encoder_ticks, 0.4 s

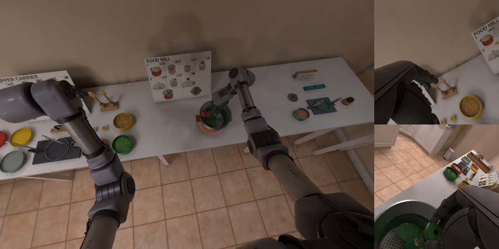R joints 37 18 60 52 -102 -92, 548 -326 198, 0 1 -100, 0 100 1, 25, tips 15 26 124, 22 66 126, 5 66 126, -12 43 56, -28 40 51. L joints 42 -6 102 -7 -106 -1, 602 236 462, 0 0 -100, -100 0 0, 96, tips 15 12 123, 26 -105 124, 5 -106 125, -16 -106 122, -40 -102 103. Torso joints 780. Base. Camera 215 -20 930, 38 -14 -92, -35 -94 0
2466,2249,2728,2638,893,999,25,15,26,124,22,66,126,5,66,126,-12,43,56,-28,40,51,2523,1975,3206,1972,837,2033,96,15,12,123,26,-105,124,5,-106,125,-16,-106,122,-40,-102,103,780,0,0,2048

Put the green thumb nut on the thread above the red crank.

2435,2257,2774,2653,924,1064,10,15,36,121,22,60,124,5,61,124,-12,43,56,-28,40,51,2522,1975,3207,1972,836,2032,96,15,12,123,26,-105,124,5,-106,125,-16,-106,122,-40,-102,103,780,0,0,2048
